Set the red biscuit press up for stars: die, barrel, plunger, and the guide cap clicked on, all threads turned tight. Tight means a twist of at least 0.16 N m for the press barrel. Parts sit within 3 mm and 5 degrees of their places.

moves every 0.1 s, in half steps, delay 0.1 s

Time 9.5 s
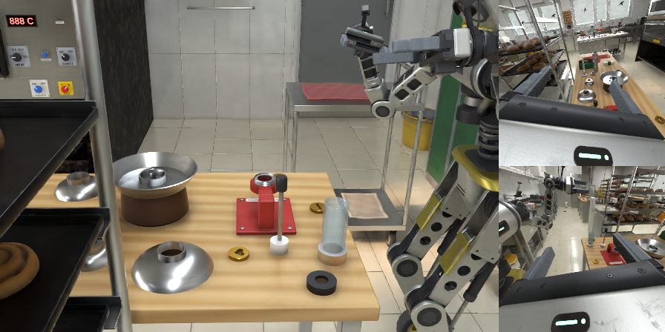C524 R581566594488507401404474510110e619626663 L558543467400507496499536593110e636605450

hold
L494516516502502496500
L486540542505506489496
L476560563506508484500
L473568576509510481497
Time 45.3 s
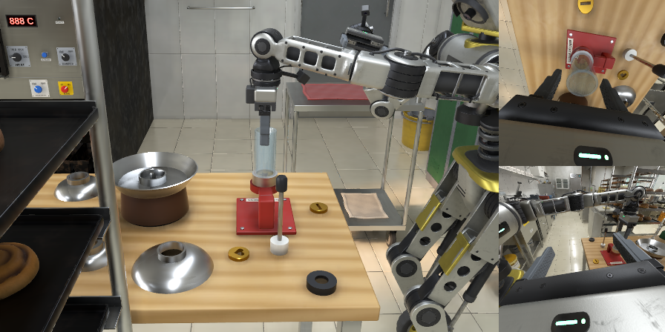C524 R581566594488507401404474510110e618626663 L509599517498600500500500400073e578559498

L513444466502430513500
L514466461506416515500
L516480460510408518500
L517482458513408518500
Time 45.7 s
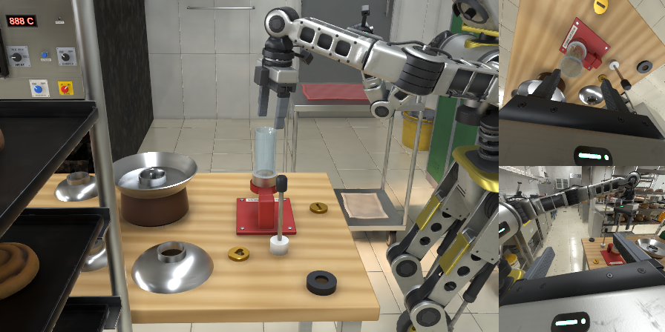C524 R581566594488507401404474510110e618626663 L512590509487599500555507416076e583556484

L517486458515408518500
L516490457517408517503
L516494457522410517500
L518496456524410517500
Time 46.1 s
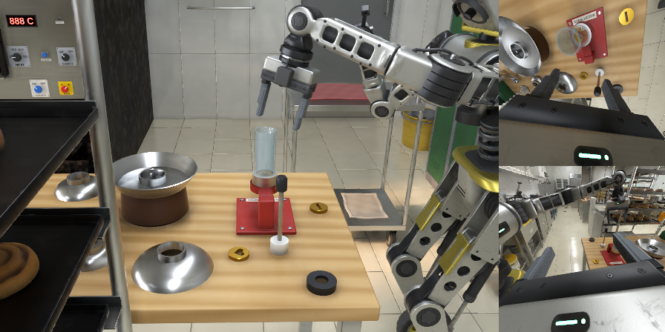C524 R581566594488507401404474510110e618626663 L516588500474597500592525470079e591558470

L518498456525412519500
L518502456528412519500
L517506458533414519500
L517510458535414519503
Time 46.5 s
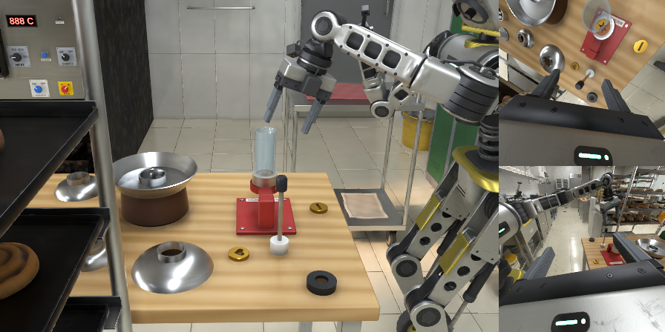C524 R581566594488507401404474510110e618626663 L520588490460591498582537544079e601562459

L516514460537416518500
L514518461538416520500
L515520462541418520500
L515524462545420522503
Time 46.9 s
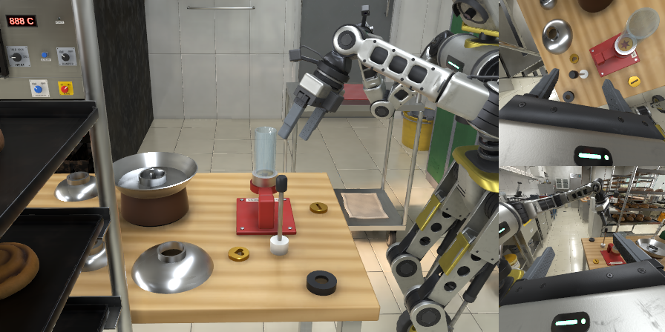C524 R581566594488507401404474510110e618626663 L523591482450586496541528587082e611566451

L511532463547424521500
L505542465545430519500
L493552476531452513500
L485556489513480505500e505510497
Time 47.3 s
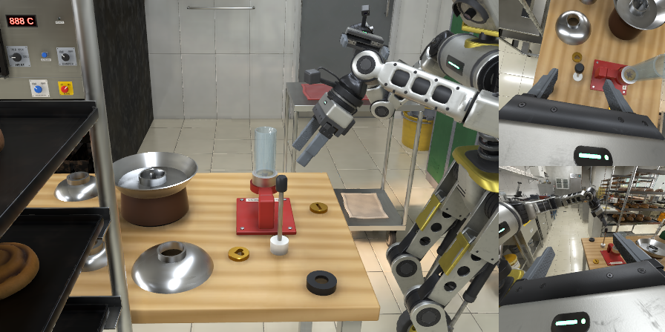C524 R582566594488507401404474510110e618626663 L524600475440580495493501600085e619571447

L486540498e496502501
L493516500
hold
hold
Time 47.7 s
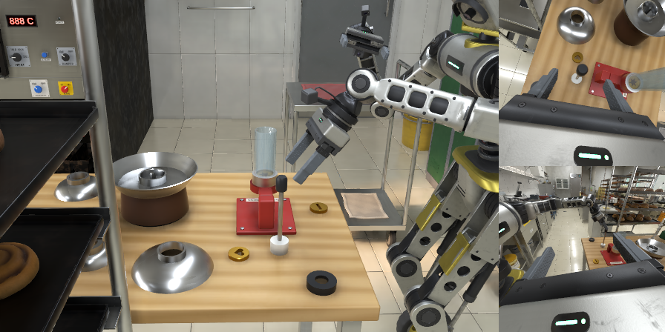C524 R581566594488507401404474510110e618626663 L522605475440580495491500600085e619571447

L484516499
L468534496500498500485
L461544496
L465544495498500501473
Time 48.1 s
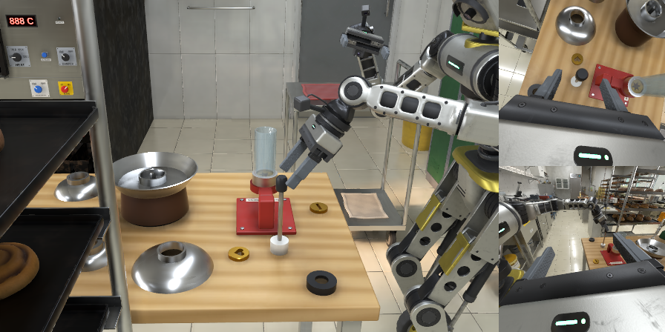C524 R581566594488507401404474510110e618626663 L516611475440580494490500600070e615573449

L473540497
L479534498500500500500
L489522498
hold
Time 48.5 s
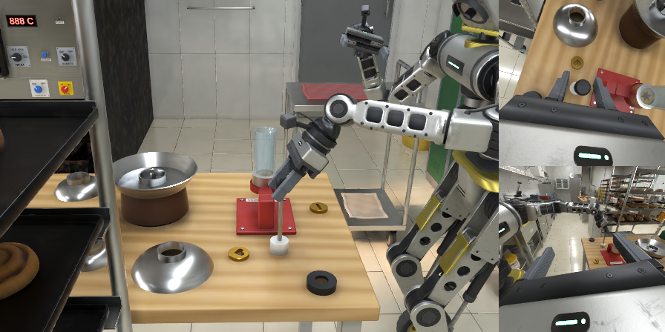C524 R581566594488507401404474510110e618626663 L512618474440580494490500600045e612575451

hold
L500498500500500500466
hold
hold
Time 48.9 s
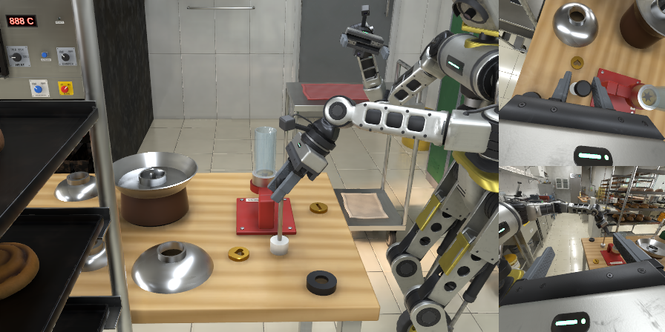C524 R581566594488507401404474510110e618626663 L512618474440580494490500600023e612575451

hold
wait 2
L500462500
L501424502
L502398510500502500500
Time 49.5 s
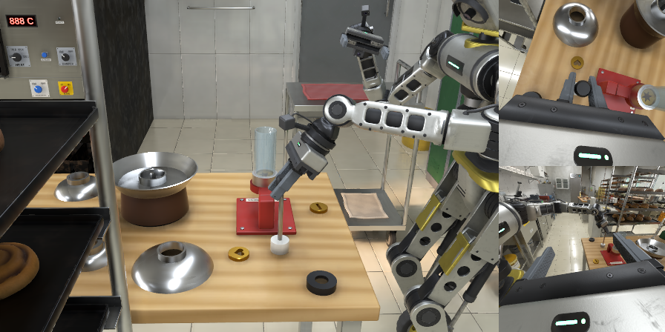C524 R581566594488507401404474510110e618626663 L511613474440580494491500600023e611573451

L505394521500506500500
L507396534501510502500
L511400546501512502500e484466512
L511402551500514500500e483460514
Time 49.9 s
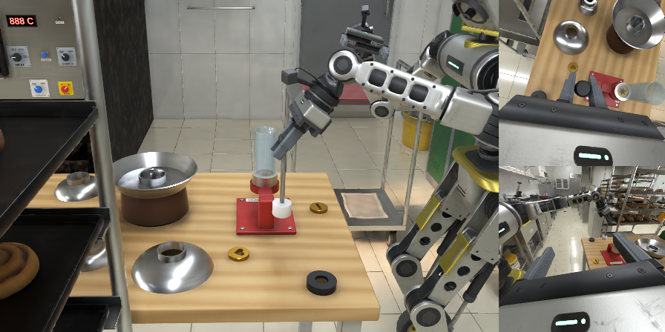C524 R581566594488507401404474510110e619626663 L513591479440580498496500600023e608567453

L511400551500514500500
L511404551500514500500
L510406549500514500500
L508420543500512500500
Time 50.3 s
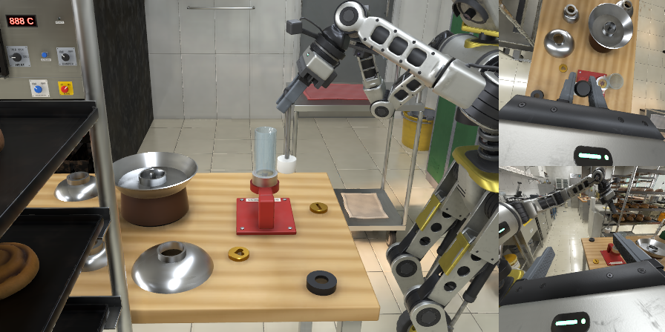C524 R581566594488507401404474510110e618626663 L516570490440580504506500600023e603559457

L506436533501508502500
L503464518501506502500
L501488504498502501500
L500500500
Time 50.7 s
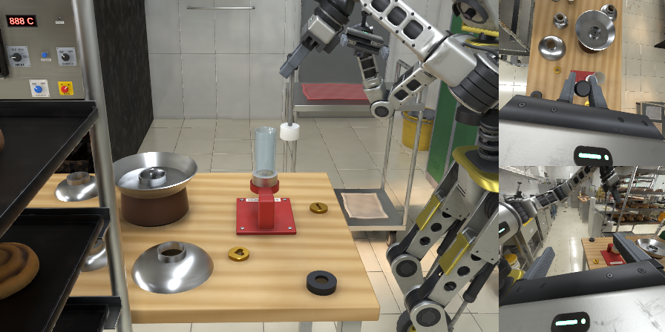C524 R581566594488507401404474510110e618626663 L517559496440580508512500599023e601555460

L500500500500500500500
L498500504
L488500521
L477502543
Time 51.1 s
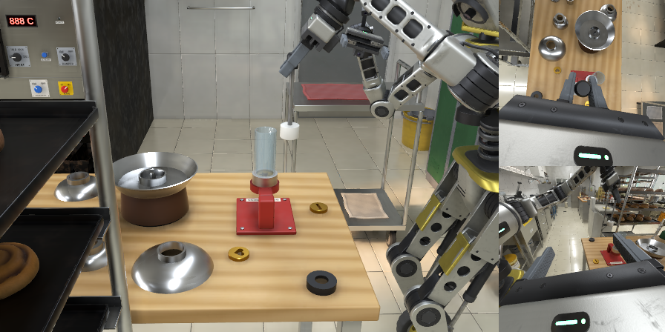C524 R581566594488507401404474510110e618626663 L516559497440580507512500599023e600555462

L467502557
L465504561
L468502559
L470502555
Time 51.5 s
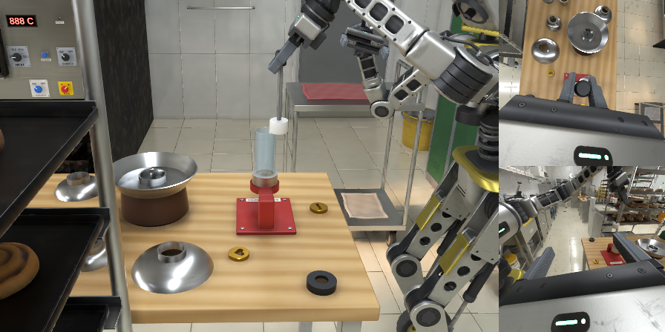C524 R581566594488507401404474510110e618626663 L510560509440580507512500599023e592553470

L476500546
L481502535
L488508518500500500500
L496518505
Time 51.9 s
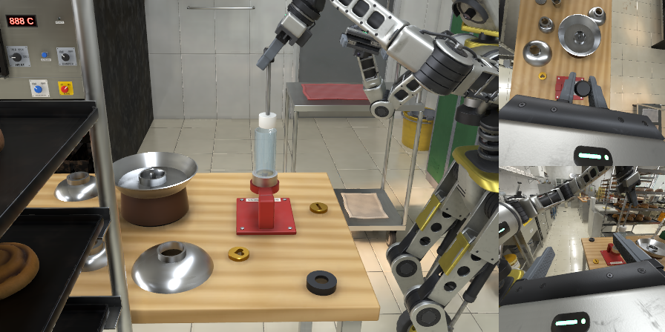C524 R581566594488507401404474510110e618626663 L505560518440580507512500599023e588552477

L502520499
L502518499
L500510500
L500504500
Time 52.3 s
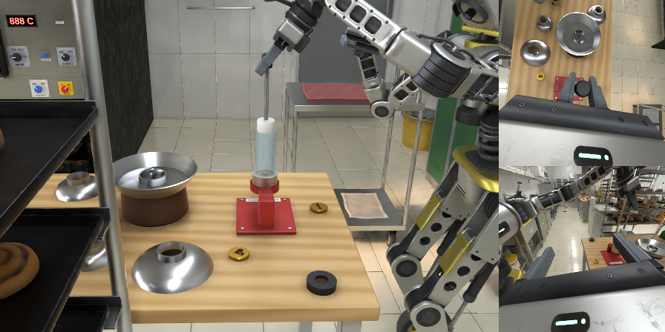C524 R581566594488507401404474510110e618626663 L505565518440580507512500599023e589554475

hold
hold
L500528500
L500556500
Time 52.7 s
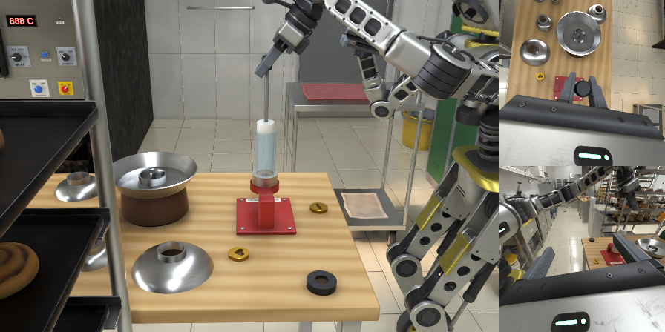C524 R581566594488507401404474510110e618626663 L505567518440580507512500599023e589555475

L500574500
L500574500
L500574500
L502570499
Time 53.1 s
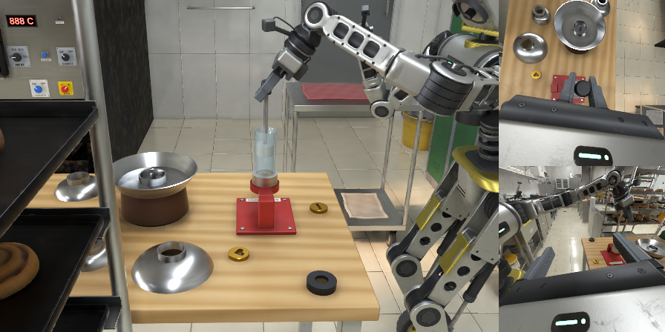C524 R581566594488507401404474510110e618626663 L504583518440580507512500599023e590563471

L502558499
L501540502
L501520502
Le500494500
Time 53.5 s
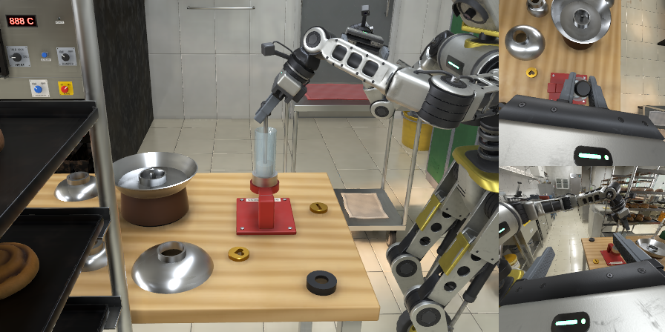C524 R581566594488507401404474510110e618626663 L505592518440580507512500599023e591567469

hold
hold
L500500500500500500522
hold
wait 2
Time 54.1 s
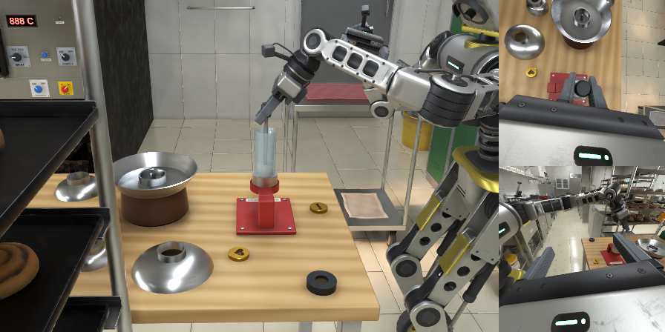C524 R581566594488507401404474510110e618626663 L505592518440580507512500599023e591566469

hold
hold
L504496499
L520470498
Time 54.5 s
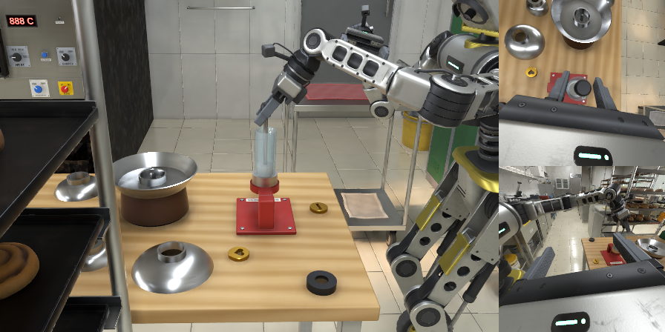C524 R581566594488507401404474510110e618626663 L505592518440580507512500599045e591566469

L541446493500500500503
L562446481500496500500
L573468465499492498506
L572508449500490497500
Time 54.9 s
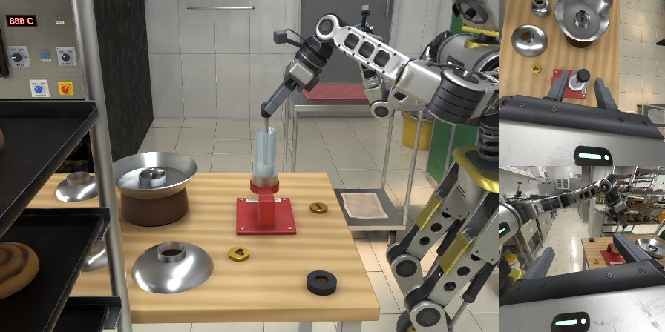C524 R581566594488507401404474510110e618626663 L515583515440580506510500599055e597563462

L565544440502488499506
L564562435500486500500
L563562436500484500507
L558562432499484498500
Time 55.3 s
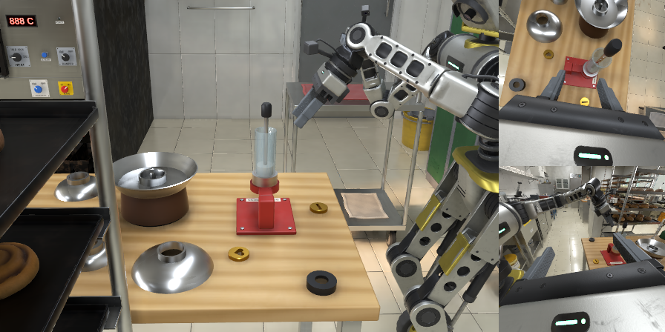C524 R581566594488507401404474510110e618626663 L529591502440580500501500600068e612568450

L553564429500484497507
L544566423502484499500
L536564419500484500506
L526564416499484498500
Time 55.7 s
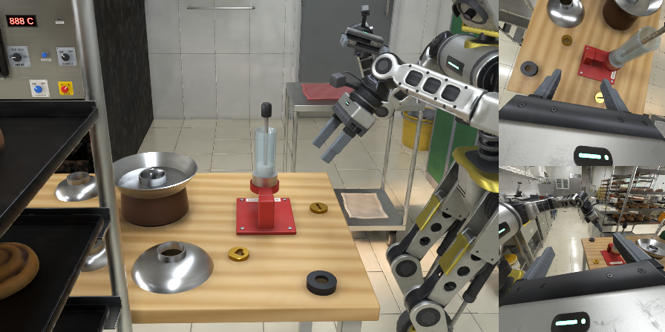C524 R581566594488507401404474510110e618626663 L539605486440580493488500599081e628572443

L515564414499484498507
L504564412500486500500
L497560409500486500506
L494560409500484500500
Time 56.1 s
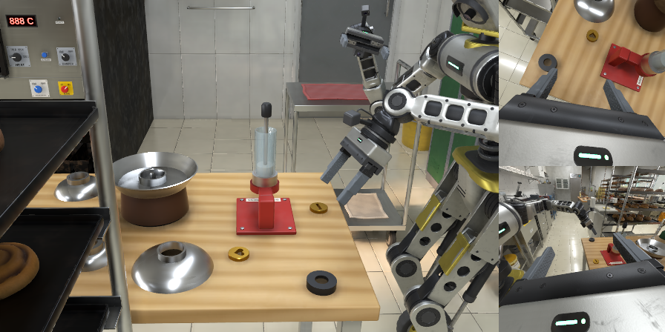C524 R581566594488507401404474510110e618626663 L542619468442580487478500597093e638572441

L493560410500484500505
L488564418500486500500
L485568427500488500500
L482566454
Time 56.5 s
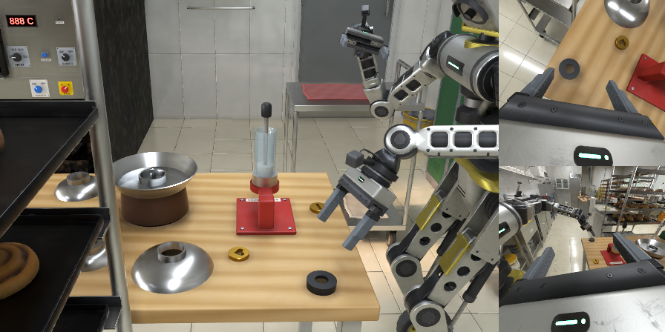C524 R581566594488507401404474510110e618626663 L540632449444580481467500594098e638574441

L481558479
L487534495
hold
hold
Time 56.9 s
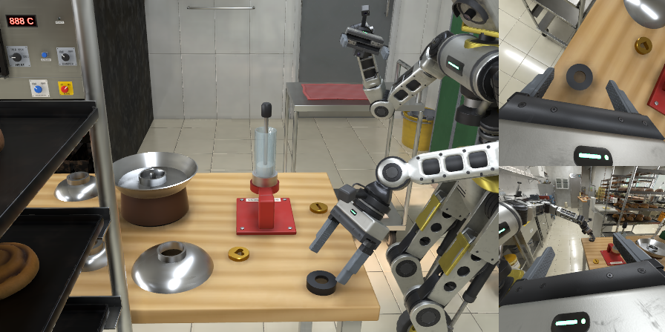C524 R581566594488507401404474510110e618626663 L536642445444580480466500594098e635576442

hold
L492520496500500500496e487500502
L487538492500500500478e479504505
L488542494
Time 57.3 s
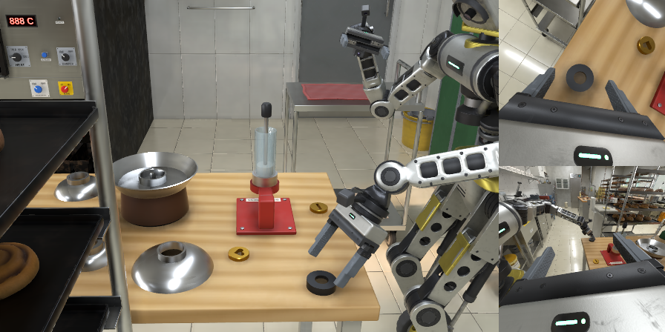C524 R581566594488507401404474510110e618626663 L535646444444580480465499594076e632576442

L492536496
L496520498
hold
hold
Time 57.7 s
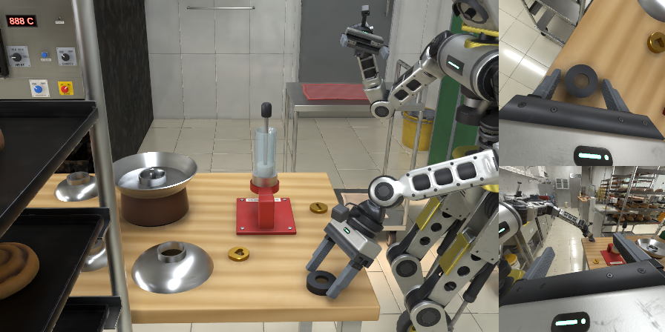C524 R581566594488507401404474510110e618626663 L534651443444580480465500594076e630578443

L500500500500500500470
L500500500
hold
hold
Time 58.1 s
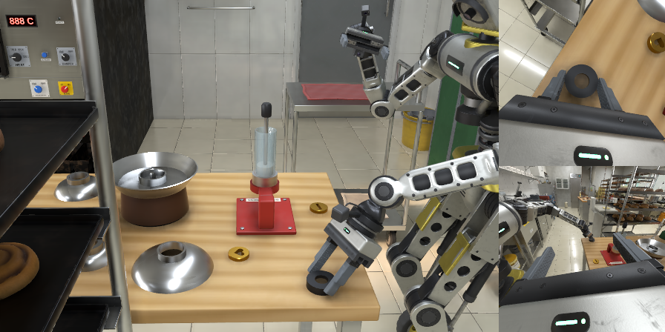C524 R581566594488507401404474510110e618626663 L534651444444580480465500594058e630578443

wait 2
L500466503
L497432507
L491414526500506500500
L488416545500512500500
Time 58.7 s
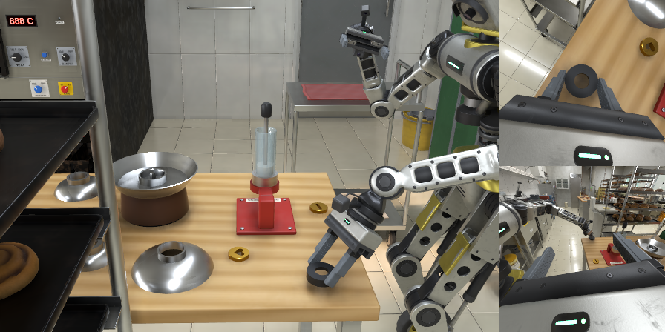C524 R581566594488507401404474510110e618626663 L534642445444580480466500594058e632575442

L483418559500516500500
L482420564500516500500
L480422565500518500500
L480422565500518500500
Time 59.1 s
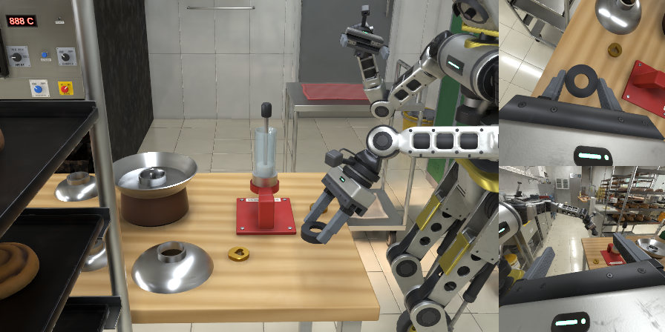C524 R581566594488507401404474510110e618626663 L530624457442580487477500597058e630574443

L480422565500516500500
Re499500498 L481422567500516500500e465482510
L482422564500518500500
L482420564500518500500
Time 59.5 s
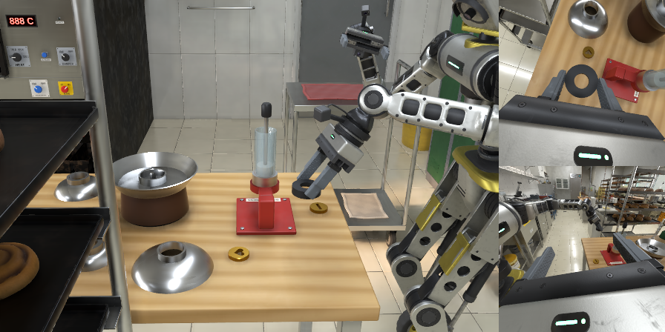C524 R581566594488507401404474510110e618626663 L526607471441580494490500599058e623570445

L482422564500516500500
L482422564500516500500
L482424564500516500500
L482426561500516500500
